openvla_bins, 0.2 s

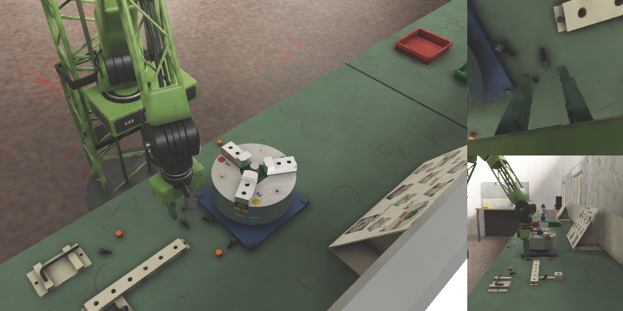R -125 134 981, -3 69 72, -76 46 -46, 36. Base. Camera 838, 2 -70 -72

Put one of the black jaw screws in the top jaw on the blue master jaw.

126 134 133 128 128 128 87 128 128 128
